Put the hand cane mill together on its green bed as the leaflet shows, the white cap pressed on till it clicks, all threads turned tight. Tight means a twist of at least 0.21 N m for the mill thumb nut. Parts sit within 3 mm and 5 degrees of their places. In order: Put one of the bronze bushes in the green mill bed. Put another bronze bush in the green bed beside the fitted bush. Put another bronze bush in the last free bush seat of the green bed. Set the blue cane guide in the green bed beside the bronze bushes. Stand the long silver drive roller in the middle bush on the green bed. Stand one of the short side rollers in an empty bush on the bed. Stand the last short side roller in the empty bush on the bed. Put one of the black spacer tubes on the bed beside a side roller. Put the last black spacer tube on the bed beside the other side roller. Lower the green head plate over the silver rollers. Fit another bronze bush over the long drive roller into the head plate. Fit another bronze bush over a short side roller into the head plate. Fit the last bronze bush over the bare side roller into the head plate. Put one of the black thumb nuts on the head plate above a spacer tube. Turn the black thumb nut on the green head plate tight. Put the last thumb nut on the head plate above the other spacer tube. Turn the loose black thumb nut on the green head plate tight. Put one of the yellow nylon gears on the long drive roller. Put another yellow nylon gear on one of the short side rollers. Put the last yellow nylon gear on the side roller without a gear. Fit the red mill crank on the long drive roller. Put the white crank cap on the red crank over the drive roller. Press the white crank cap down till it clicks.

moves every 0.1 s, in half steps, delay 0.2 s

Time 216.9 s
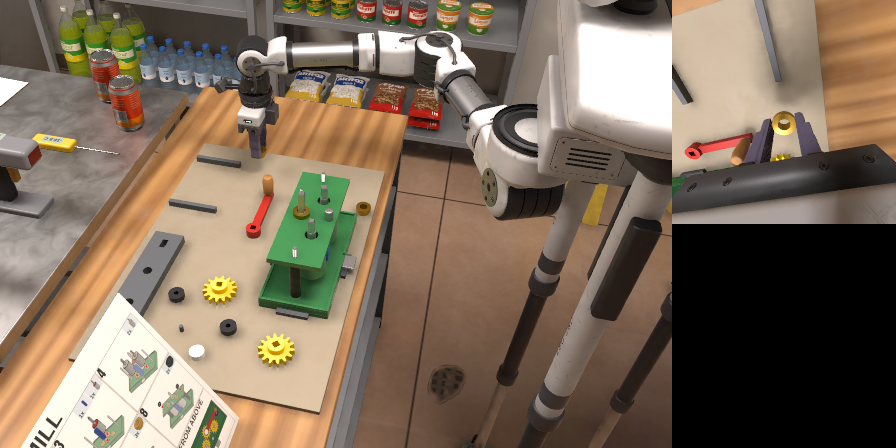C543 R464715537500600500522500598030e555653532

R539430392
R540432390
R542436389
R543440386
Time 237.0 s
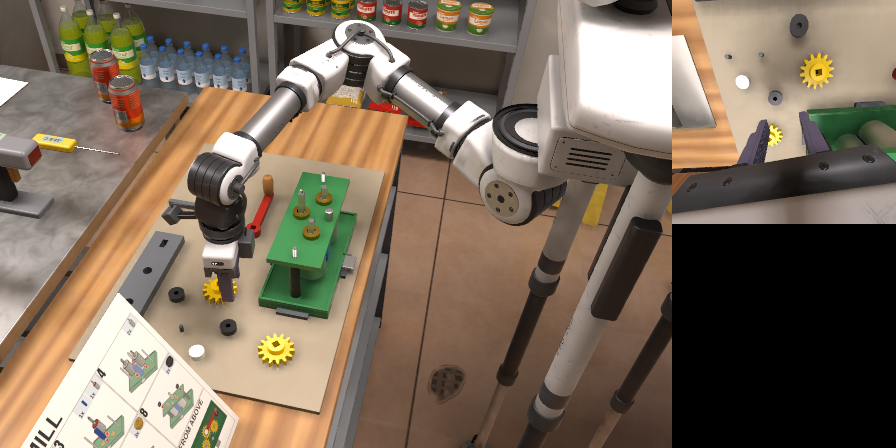C543 R462708428501600501505499600042e512637502

R498530501
hold
hold
hold
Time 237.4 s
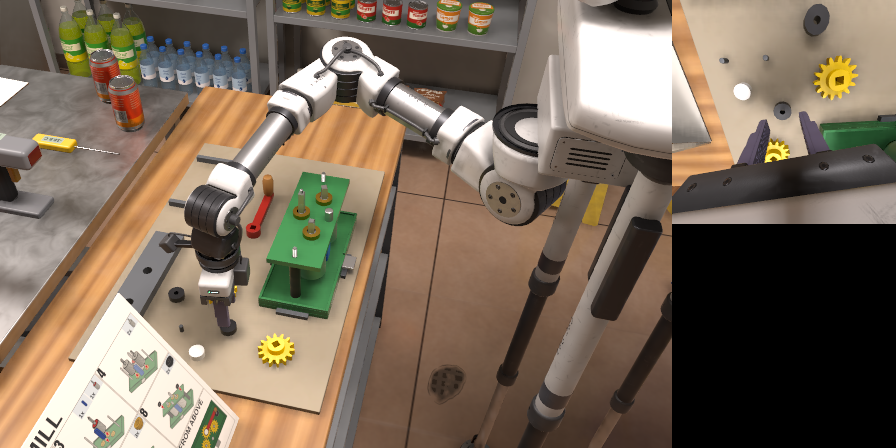C543 R460719426501600500505500600042e508643500

R500516500
R499532498
R499544498
R499542498
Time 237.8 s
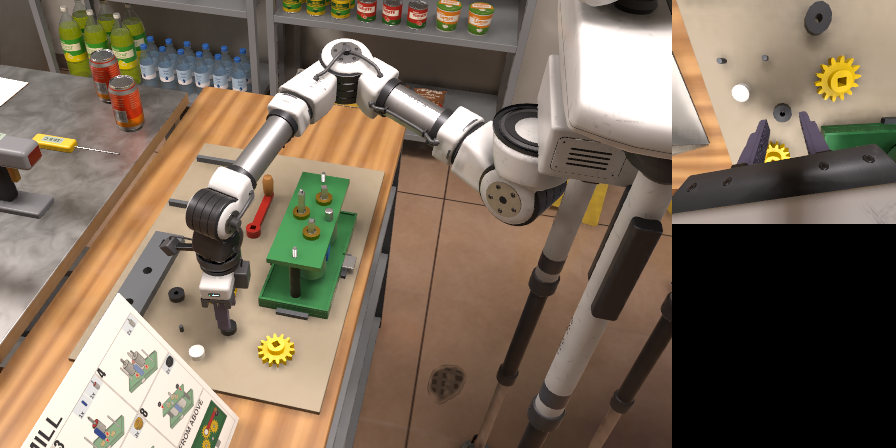C543 R460722426500600500505500600042e508643500

R499532498
R499520498
R500510500
hold
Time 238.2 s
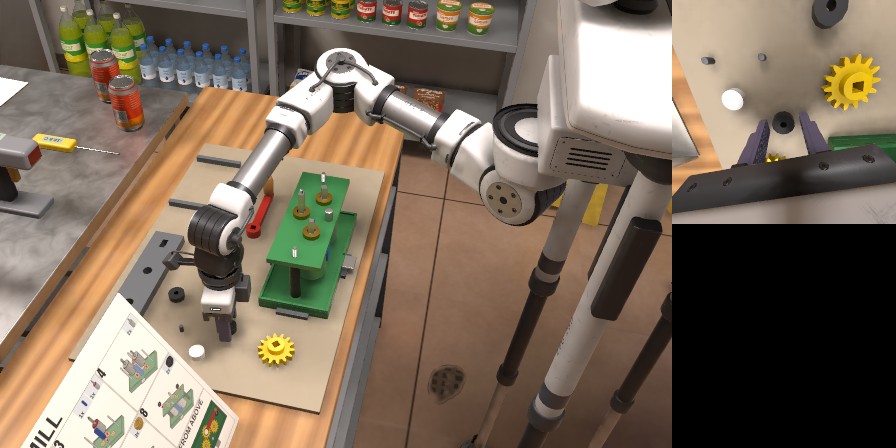C543 R460729426500600500505500600042e507647500

hold
R500500500500500500460
R500500500500500500460
R500500500500500500460
hold
R500500500500500500463
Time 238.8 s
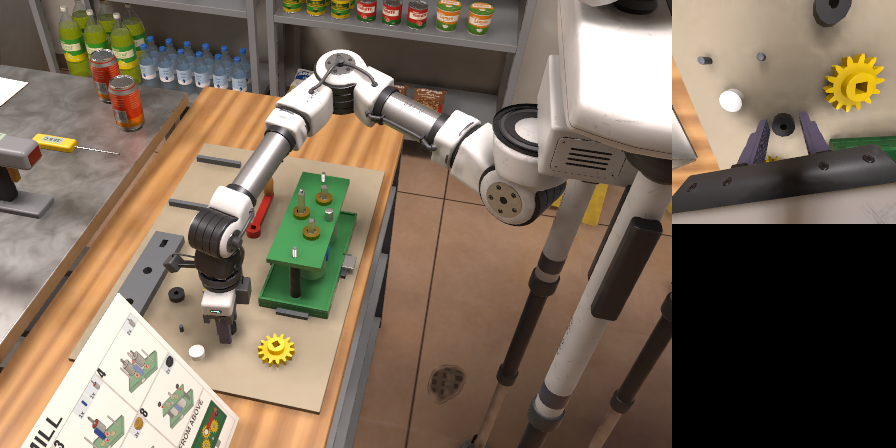C543 R460730426500600500505500600042e507648500

hold
R500496500
R500480500500498500500
R501462502500494500500
R505440504500478500500
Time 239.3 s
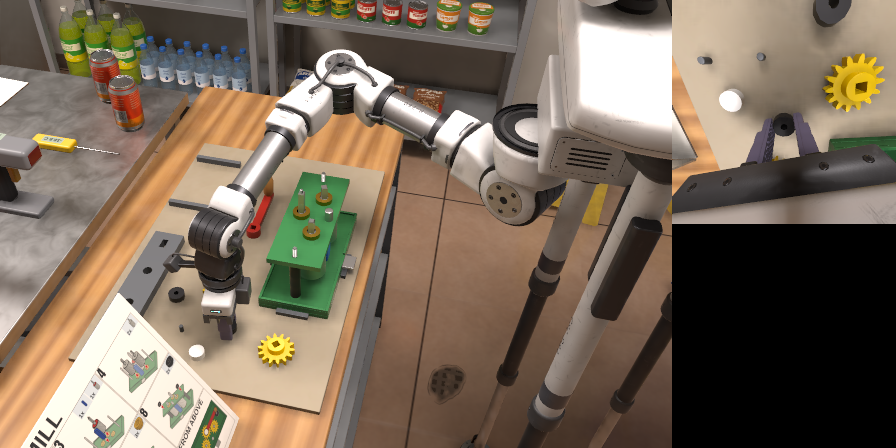C543 R460730426500600500505500600027e507648500

R510428506500460500500
R515432508500442500500e520474517
R519444511500434500500e517488516
R519456511502430499500
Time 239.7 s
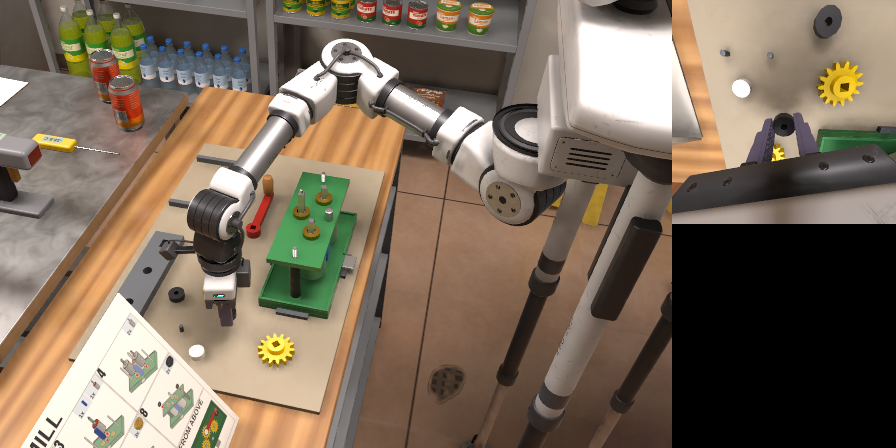C543 R460719426500600500490500600027e509643501

R517462511502430499500
R517466511500430500500
R517470511499430498500
R519472511499430498500
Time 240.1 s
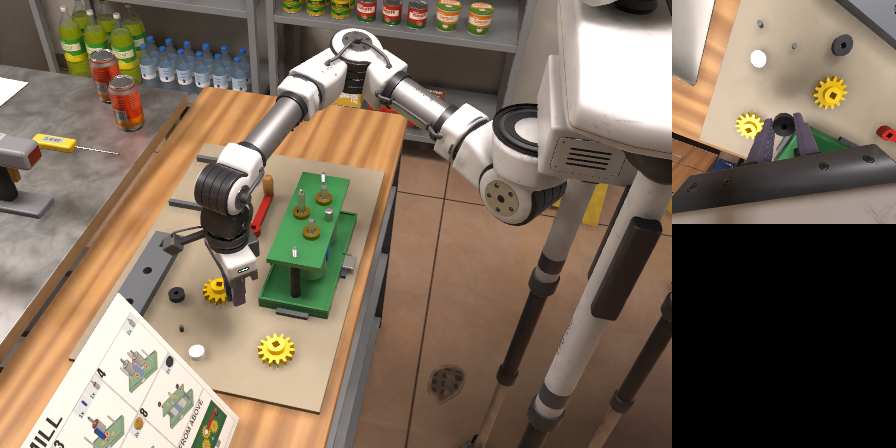C543 R464709429500600501446499584027e512640504

R519474511500430500500
R517478511500430500500
R517478511500430500500
R517480511502432499500
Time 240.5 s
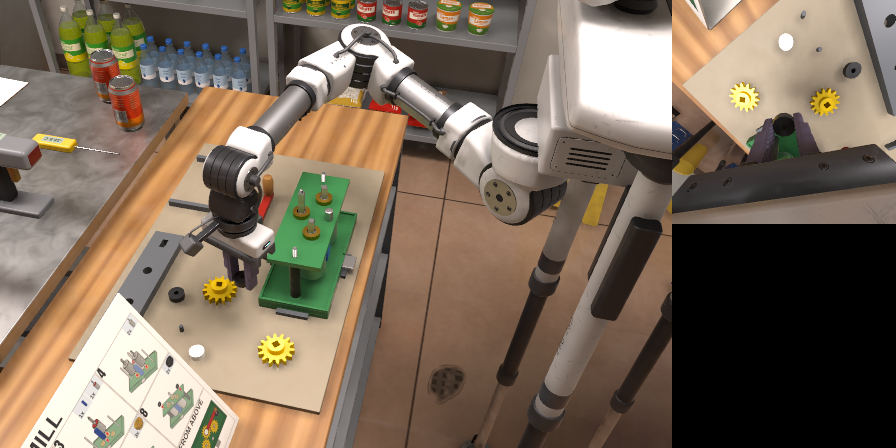C543 R468703431500600501413500548027e516639508

R519480511500430500500
R519480511500430500500
R519480511499430498500
R519482511502430499500
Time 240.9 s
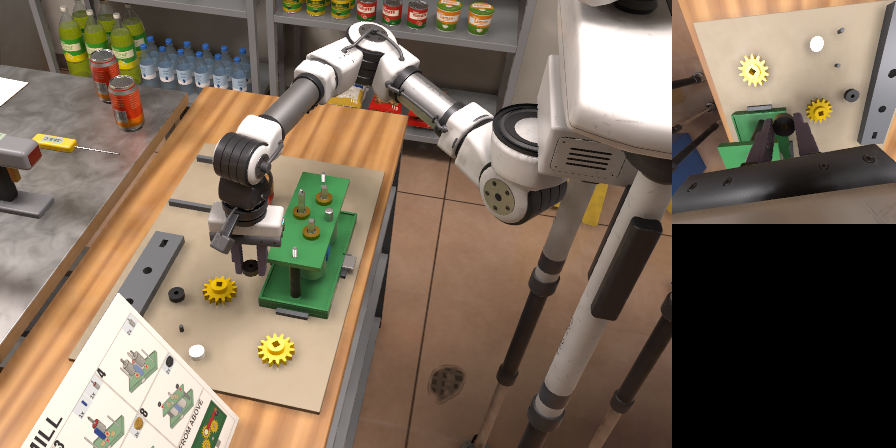C543 R471699433500600501400500502027e519640510

R517484511500430500500
R517486511500430500500
R517486511499430498500
R516486510502430499500
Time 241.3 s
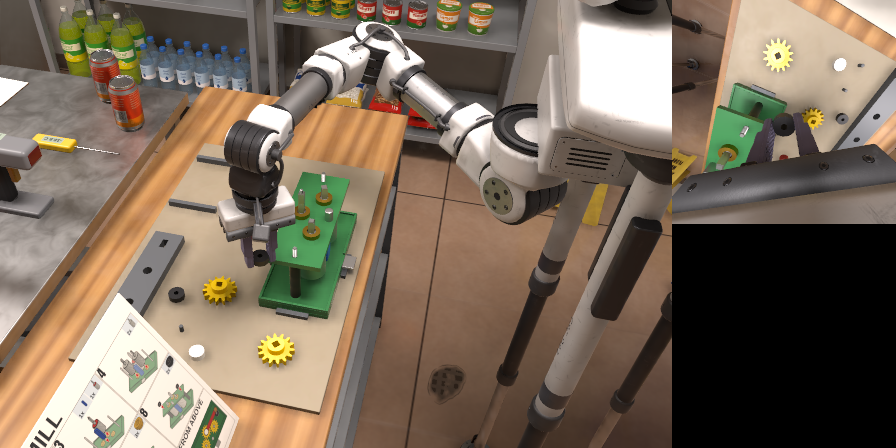C543 R475695435500600501411500454027e521641513

R517486511500430500500
R519486511500430500500
R519486511500430500500
R519488511500430500500
